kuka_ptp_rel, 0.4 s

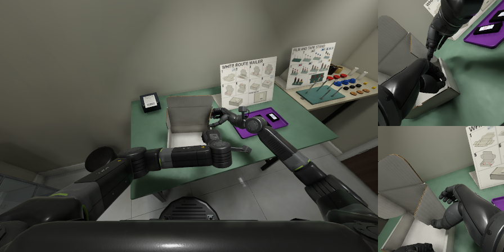R joints 26 41 -36 97 75 -33 40, 509 -114 137, 2 85 -52, 100 -2 0, 62, tips 15 6 124, 21 83 126, 4 83 125, -13 83 121, -28 85 110. L joints 45 -2 -82 98 -4 -99 84, 392 -120 90, 20 -2 -98, -98 -4 -20, 0, tips 14 -43 124, 22 -53 125, 4 -50 125, -12 -51 122, -27 -53 109. Torso joints 358. Base. Head 0 52. Camera 67 -2 643, 62 0 -79, 0 -100 0

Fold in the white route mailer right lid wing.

R: PTP_REL {A1 5.00, A2 -6.53, A3 -1.92, A4 -6.81, A5 -2.28, A6 -0.87, A7 0.23}
R: GRIP(55.8)
R: SET_thumb({thumb_x 0.4, thumb_y 4.3, thumb_z -0.2})
L: PTP_REL {A1 0.01, A2 -0.07, A3 -0.01, A4 -0.08, A5 0.00, A6 0.00, A7 0.00}
L: GRIP(0.2)
